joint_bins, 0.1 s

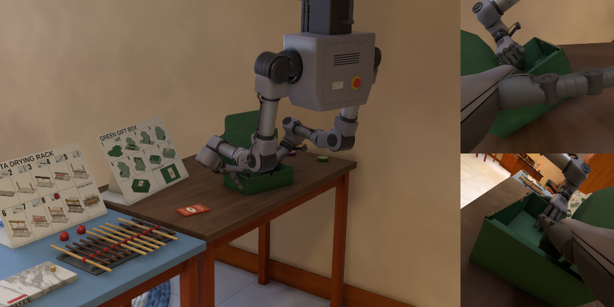R joints 8 -5 87 46 -94 -86, 411 -81 821, -2 23 -97, -2 97 24, 0, tips 51 105 76, 20 32 100, 5 34 106, -11 44 115, -27 39 98. L joints 5 -1 87 51 -92 -85, 395 109 804, -3 -25 -97, -3 97 -24, 90, tips 115 2 63, 26 -102 126, 5 -105 125, -16 -107 122, -39 -101 104. Torso joints 551. Base. Camera -1663 1582 1707, 79 -55 -28, -57 -82 0

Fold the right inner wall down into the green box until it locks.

127 129 130 129 127 129 0 128 128 128 128 128 128 128 128 128 128 128 128 128 128 128 128 127 127 126 129 129 253 128 128 128 128 126 128 128 129 128 128 128 128 128 128 128 128 128 128 128
